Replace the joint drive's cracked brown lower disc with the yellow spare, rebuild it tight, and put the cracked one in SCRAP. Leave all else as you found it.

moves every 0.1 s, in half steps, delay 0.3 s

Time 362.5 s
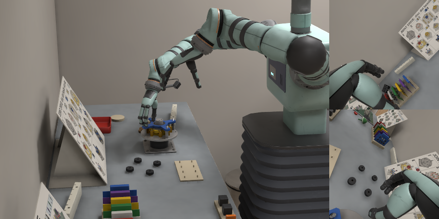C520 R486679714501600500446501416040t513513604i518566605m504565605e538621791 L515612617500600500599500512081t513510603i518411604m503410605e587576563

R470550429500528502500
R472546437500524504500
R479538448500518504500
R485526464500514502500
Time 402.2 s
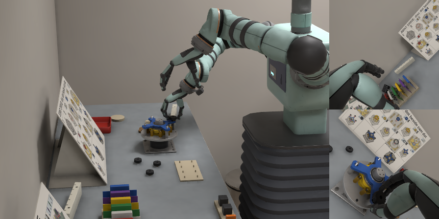C520 R511684747500600502403501478030t514518605i519560605m504560604e567615815 L515612617500600500599500512081t513510603i518411604m503410605e587576563

R498494500498426500500i500501500
R496494502498428500500
R498496500498426500500
R500496498498416500500
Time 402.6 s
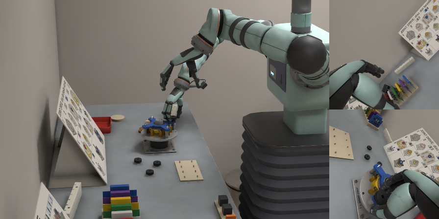C520 R511685748501600502436502423033t513516605i518561605m504562605e565605815 L515612617500600500599500512081t513510603i518411604m503410605e586576563

R502496498498402498500
R502494498498394498500
R500494496498392500500
R500496496500392500500
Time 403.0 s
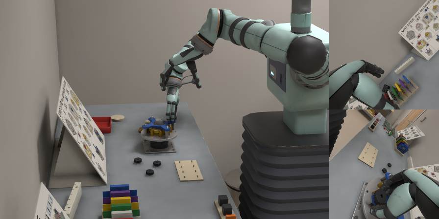C520 R511685748500600501493501400033t513516605i518562605m504562605e559610812 L515612617499600500599500512081t513510603i518411604m503410605e587576563

R500498498502394498500
R500498498502394500500e438510437
R502496498502392500500
R502496500504392500500
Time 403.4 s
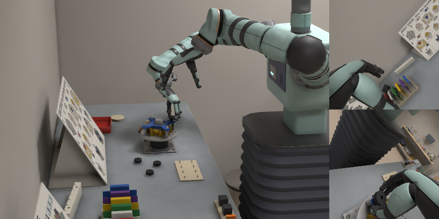C520 R511684747500600499568500427033t513516605i518562605m504562605e547617801 L515612617500600500599500512081t513510603i518411604m503410605e587576563

R502496500504394502500
R502496500502394502500
R502498500502394500500
R502498500502392500500
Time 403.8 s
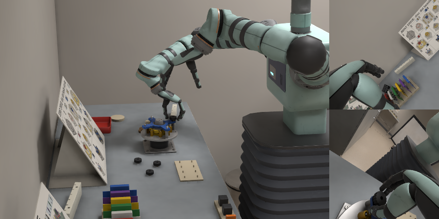C520 R511684747500600499600500510033t513516605i518562605m504562605e537618790 L515612617500600500599500512081t513510603i518411604m503410605e587576563

R502496500502398502500e488492484
R502496500502434502500
R500496500502476502500
hold
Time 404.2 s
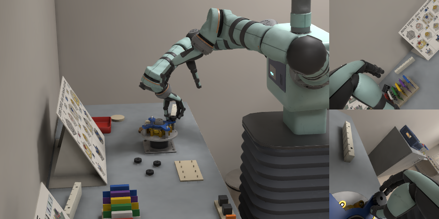C520 R511684747500600499562500578033t513516605i518562605m504562605e534617785 L515612617500600500599500512081t513510603i518411604m503410605e587576563

R502498500
hold
R502498500500500500500
Rt500506500i500495500m500495500
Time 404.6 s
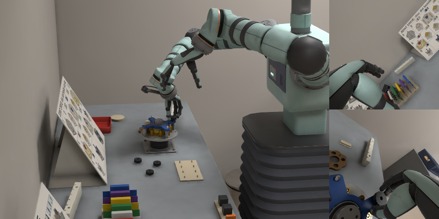C520 R510684747500600500553500584033t513516605i518562605m504562605e533617785 L515612617500600500599500512081t513510603i518411604m503410605e587576563

hold
R502496502500504500500i500495500m500495500
R502496502500508500500t500504499m500498499
R502498502500516500500t502523492i499485495m500492497
R502498500500530500500t505540480i499474489m500487494
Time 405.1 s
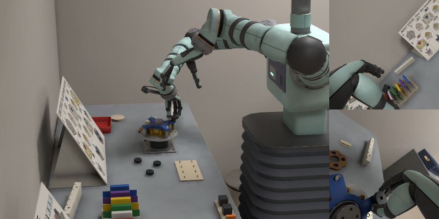C520 R511684747500600500554500584024t513521605i518558605m504557605e533617785 L515612617500600500599500512081t513510603i518411604m503410605e587576563

R502496500500552500500t507543474i499472486m500485493
R504496502500580500500t506541477i500472487m501486494
R504496500500600502500t504537480i502474489m501488495
R504496502500606502500t502532485i500478492m501490497
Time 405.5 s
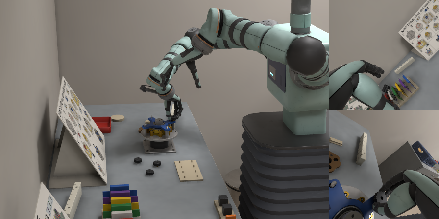C520 R510684747500600500578500562019t514524604i516556605m502555604e533616785 L515612617500600500599500512081t513510603i518411604m503410605e587576563

R502496502498608500500t500525490i500483494m501492498
R502496502498608500500t499518494i501488496m501495499
R502498502498606500500t499512497i500491498m501497499
R502498500500606500500t500508498i500494499m501497499
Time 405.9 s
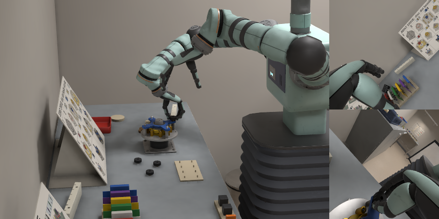C520 R510684747500600501600500496019t514524604i517556605m503555605e537615790 L515612617500600500599500512081t513510603i518411604m503410605e587576563

R502498500500606502500t500506499i499495499m500498499
R500498500500606502500t500505499i499496499
R500498502498606502500t501507498e559474551
R500498502498606502500t501511497i499492498m500496499
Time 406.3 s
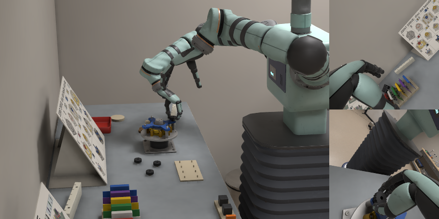C520 R511684747500600501566501425021t512522604i518557605m504556605e547614802 L515612617499600500599500512081t513510603i518411604m503410605e587576563

R500498502498602502500t501516495i499488496m501494498
R500498502500592502500t501521493i499484495m501492498
R500498502500586502500t501522492i499483494m501492497
R502498502500576502500m500492497
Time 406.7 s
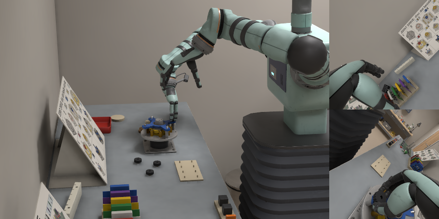C520 R511684747500600501492501400021t513523604i518557605m503556605e559607812 L515612617499600500599500512081t513510603i518411604m503410605e586576563

R502498500498566500500t500520493i499484495m500493497
R502498500498564500500t501519493i499485495e522528511
R502498500500574502500i499487496m500494498e528558513
R502498502502592502500t503517494i498489496
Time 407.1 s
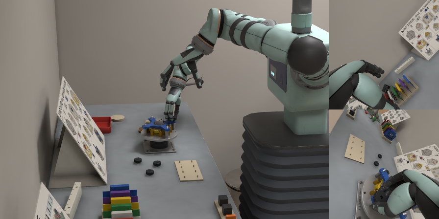C520 R511684747501600501438501422020t512523604i518556605m503555605e564602814 L515612617500600500599500512081t513510603i518411604m503410605e586576563

R500498504500604502500t504517495i498489497m500494498
R500498502500608504500t504516495
R500496500500610502500t505518495i499487496
R500496500502610500500t508517495m501496499
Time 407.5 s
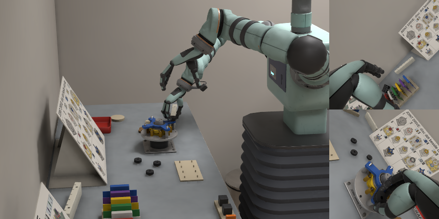C520 R511684747501600500403501477020t510524604i518557605m503556605e566615815 L515612617500600500599500512081t513510603i518411604m503410605e586576563

R502496498502582500500t509515496i498488497m501497499
R502496494502538502500t511513497i498492498m500501501
Rt513510498i498494498m500502501
Rt512507499i499496499m500503501
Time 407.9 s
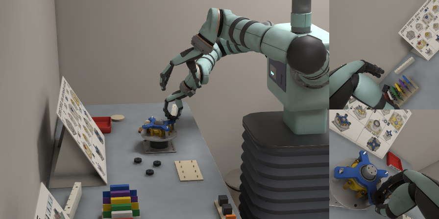C520 R511684748500600499414500552017t505524603i518555605m504552604e558630806 L515612617500600500599500512081t513510603i518411604m503410605e586576563

Rt510505500i500497499m500501500
Rt504503500i500498500
Rt498501500i500499500m500499500
Rt498501499i500500499m500500499
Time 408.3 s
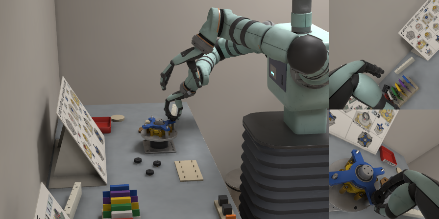C520 R511684748499600500415499553020t508523604i517557605m504554605e557631805 L515612617499600500599501512081t513510603i518411604m503410605e586576563

Rt499500499i500501500m500501500
Rt501499499i500502500m500502500
Rt501498500i500503500m500503500
Rt504492500i500507500m500510500
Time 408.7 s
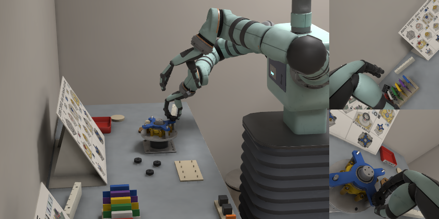C520 R511684747499600500415499553022t505521604i517557605m504555604e557632805 L515612617500600500599500512081t513510603i518411604m503410605e586576563

Rt505493501i500505500
Rt505495501
Ri500501500
Rt502500500
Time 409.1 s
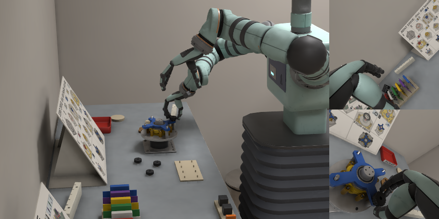C520 R511684747499600500415500553035t509515604i517563605m504563605e557631805 L515612617500600500599500512081t513510603i518411604m503410605e587576563

hold
R502490500m500500501
R502478500
R496470490500498500500
R483468474500492500500
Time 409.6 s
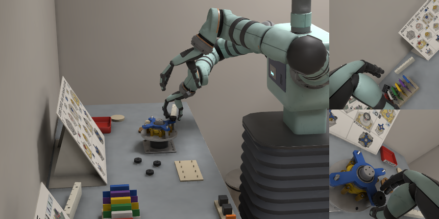C520 R511684747500600500415500553038t512514604i517564605m504565605e557631805 L515612617500600500599500512081t513510603i518411604m503410605e587576563

R467474453500484500500
R452486431500478500500
R444496421500474500500
R442500417500472500500
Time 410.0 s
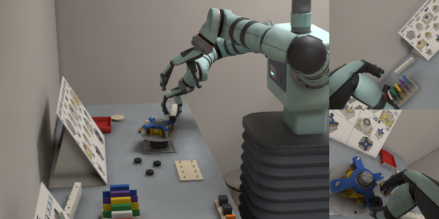C520 R508678743500600500413500549038t512514604i517564605m504565606e552630801 L515612617500600500599500512081t513510603i518411604m503410605e586576563

R444510419500472502500
R448528423498474502500
R452544429498476502500
R456556437498478502500
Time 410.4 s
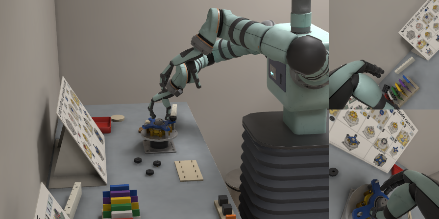C520 R495678726501600501405500531038t512514604i517564605m504565606e542635788 L515612617500600500599500512081t513510603i518411604m503410605e586576563

R461558445498480502500
R467554455498484502500
R477540467498488502500
R485526476498492502500
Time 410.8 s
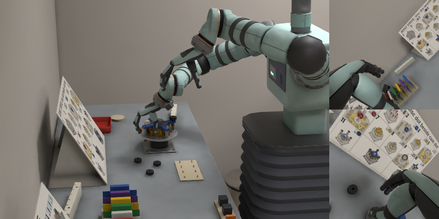C520 R484689711501600501401501515038t512514604i517564605m504565606e537641775 L515612617500600500599500512081t513510603i518411604m503410605e587576563

R492514488498494502500
R498504496
hold
hold
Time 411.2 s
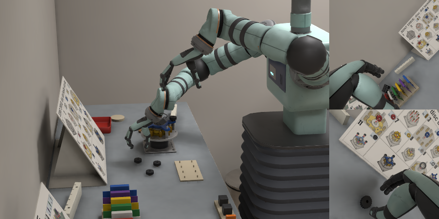C520 R479698704501600500400501507038t512514604i517564605m504565606e536643769 L515612617500600500599500512081t513510603i518411604m503410605e587576563

R502506502
R502518504
R502528504
R504534504e502508492
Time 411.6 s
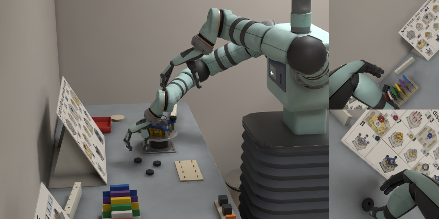C520 R479699704500600500400500506038t512514604i517564605m504565606e537644769 L515612617500600500599500512081t513510603i518411604m503410605e587576563

R504530502
R502524502
R502518502
R502512502
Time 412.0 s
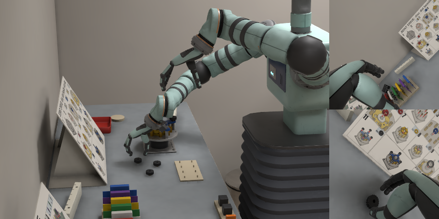C520 R479706704500600500400500506038t512514604i517564605m504565606e537646768 L515612617500600500599500512081t513510603i518411604m503410605e587576563

R502504500
hold
hold
Rt500503500i500498500m500496499
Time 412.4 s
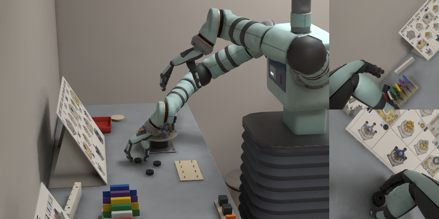C520 R479709704500600500400500506038t512514604i517564605m504565606e538647767 L515612617500600500599500512081t513510603i518411604m503410605e587576563

Rt500505500i500495500m500494499
Rm500495500
Rt500504500i500495500m500496500
Rt500504500i500495500m500496500
Ri500495500m500495500
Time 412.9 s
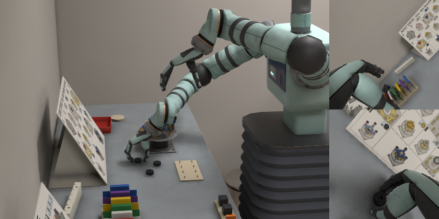C520 R479709704500600500400500506030t512518604i517560605m504560605e538647767 L515612617500600500599500512081t513510603i518411604m503410605e587576563

Rt500504500i500495500m500495500
Rt500499500i500501500m500495500
Rt501504499i500498499m500500499
Rt501509498i500495499m500500499
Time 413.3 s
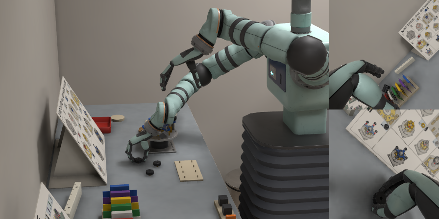C520 R479709704500600500400500506023t512520605i517556606m504556605e538647767 L515612617500600500599500512081t513510603i518411604m503410605e587576563

Ri500495499
Rm500498500
Ri500494498m500497499
hold
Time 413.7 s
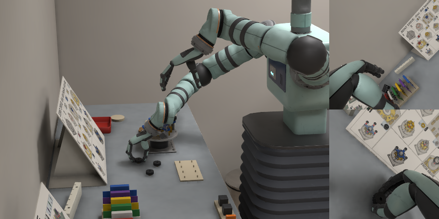C520 R479709704500600500400500506023t513521604i517556605m503556605e538647767 L515612617500600500599500512081t513510603i518411604m503410605e587576563

hold
R502492502t500508498
R502484502t500509498
R500468502
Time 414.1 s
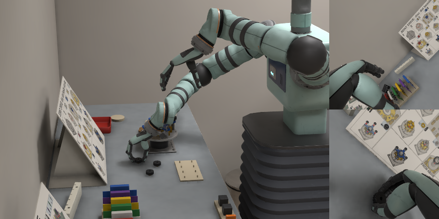C520 R479709704500600500400500506022t513521604i518555605m503555605e538647767 L515612617500600500599500512081t513510603i518411604m503410605e587576563

R500456500t501509498
R502458500
R502466502m500497499
R502480502t501510498i499494499
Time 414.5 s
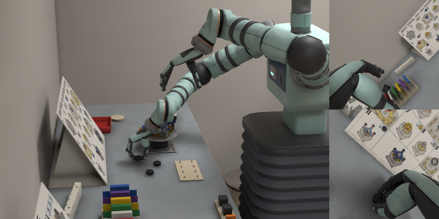C520 R479705704500600500400500506022t512521604i518555605m503555605e537645768 L515612617500600500599500512081t513510603i518411604m503410605e587576563

hold
Ri500493498
hold
R502496502500498500500
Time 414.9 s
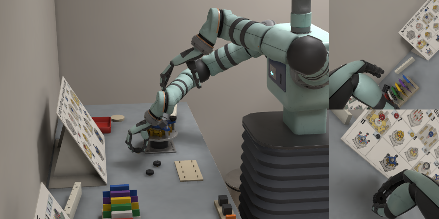C520 R479699704500600500400500506022t512521604i518555605m503555605e537644769 L515612617500600500599500512081t513510603i518411604m503410605e587576563

R502492506500484500500t502511498
R504486510500466500500
R504476516500442500500e497458550
R504470520500422500500e495442560
